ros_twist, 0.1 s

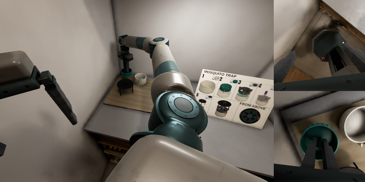R 542 -784 115, 0 -1 -100, -97 22 0, 15. L 338 -83 391, 0 0 -100, -55 -84 0, 128. Base. Head -64 42. Camera 92 -79 618, 33 -67 -67, -90 -44 0

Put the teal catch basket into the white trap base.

right_twist: {linear: {x: -0.199, y: -0.048, z: 0.098}, angular: {x: 0.03, y: 0.00, z: 0.28}}
right_gripper: {position: 0.000}
left_twist: {linear: {x: -0.004, y: 0.002, z: 0.001}, angular: {x: 0.00, y: 0.00, z: 0.00}}
left_gripper: {position: 0.128}
cmd_vel: {linear: {x: 0.000, y: 0.000}, angular: {z: 0.00}}
head: {pan: 0.00, tilt: 0.00}
